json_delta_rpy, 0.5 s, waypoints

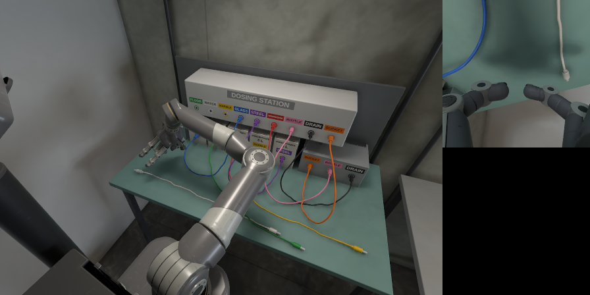R 515 447 922, 5 36 -93, -94 32 8, 20, tips 0 -23 158, 30 125 157, 0 21 160, -30 124 157. Base. Camera -73 -213 1648, 65 40 -65, 50 -86 -2

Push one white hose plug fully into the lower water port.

{"arm": {"position": {"x": -103.0, "y": 83.9, "z": -29.4}, "rotation": {"roll": 0.4, "pitch": -2.1, "yaw": 34.8}, "grip": 0.14, "thumb": {"thumb_x": 0.0, "thumb_y": -0.3, "thumb_z": 0.2}, "index": {"index_x": 0.0, "index_y": 0.5, "index_z": -0.3}, "middle": {"middle_x": 0.0, "middle_y": -0.1, "middle_z": 0.0}, "ring": {"ring_x": 0.0, "ring_y": 0.5, "ring_z": 0.0}}, "base": {"forward": 0.2, "left": 0.0, "turn_left": 0.0}}
